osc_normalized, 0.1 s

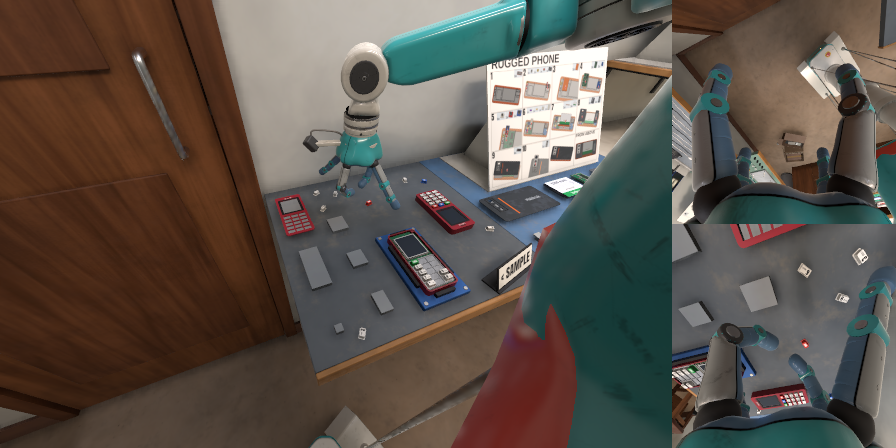R 400 -383 866, 0 0 -100, 9 -100 0, 20, tips 0 -17 111, 95 0 110, 0 17 111, -92 0 112. L 452 199 1199, 0 0 -100, 0 -100 0, 126, tips 0 73 123, 73 0 123, 0 -73 123, -73 0 123. Base. Head -45 43. Camera 135 -59 1162, 52 -52 -68, -71 -71 0

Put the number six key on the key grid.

[0.020, 0.009, 0.000, 0.001, 0.001, 0.165, 0.69, 0.000, 0.000, 0.000, 0.000, 0.000, 0.000, 0.000, 0.000, 0.000, 0.000, 0.000, 0.000, 0.000, 0.000, 0.000, 0.000, 0.000, 0.000, -1.00, 0.000, 0.000, 0.000, 0.000, 0.000, 0.000, 0.000, 0.000, 0.000, 0.000, 0.000, 0.000, 0.000, 0.000, 0.000, 0.000, 0.000]
